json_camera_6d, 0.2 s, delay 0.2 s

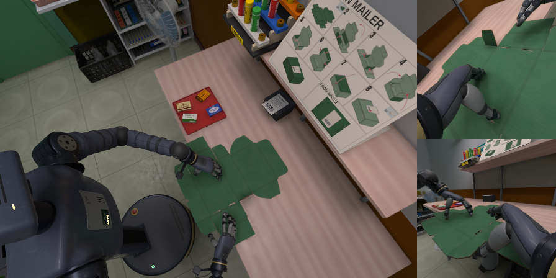R 39 368 964, -21 -48 85, 60 -75 -28, 96, tips 14 -13 122, 21 106 124, 4 106 125, -13 107 122, -28 104 102. L -5 178 1081, 9 55 83, -98 -8 16, 96, tips 15 11 122, 21 -106 124, 4 -107 125, -13 -107 122, -28 -104 102. Base. Camera 1926, -7 -40 -91
{"right": {"position": [0.039, 0.368, 0.964], "rotation": [-0.775, -0.451, -0.442, 0.596, -0.755, -0.275], "gripper": 0.096, "thumb": [0.014, -0.013, 0.122], "index": [0.021, 0.106, 0.124], "middle": [0.004, 0.106, 0.125], "ring": [-0.013, 0.107, 0.122], "little": [-0.028, 0.104, 0.102]}, "left": {"position": [-0.005, 0.178, 1.081], "rotation": [-0.157, 0.830, -0.536, -0.983, -0.081, 0.162], "gripper": 0.096, "thumb": [0.015, 0.011, 0.122], "index": [0.021, -0.106, 0.124], "middle": [0.004, -0.107, 0.125], "ring": [-0.013, -0.107, 0.122], "little": [-0.028, -0.104, 0.102]}, "base": [0.000, 0.000, 0.000]}

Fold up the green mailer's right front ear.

{"right": {"position": [0.020, 0.314, 0.956], "rotation": [-0.701, -0.541, -0.465, 0.658, -0.742, -0.129], "gripper": 0.096, "thumb": [0.015, -0.012, 0.123], "index": [0.021, 0.106, 0.124], "middle": [0.004, 0.106, 0.125], "ring": [-0.013, 0.107, 0.122], "little": [-0.028, 0.104, 0.102]}, "left": {"position": [-0.006, 0.182, 1.093], "rotation": [-0.147, 0.827, -0.542, -0.987, -0.085, 0.137], "gripper": 0.088, "thumb": [0.015, 0.008, 0.123], "index": [0.021, -0.106, 0.124], "middle": [0.003, -0.099, 0.127], "ring": [-0.013, -0.107, 0.122], "little": [-0.028, -0.104, 0.102]}, "base": [0.000, 0.000, 0.000]}
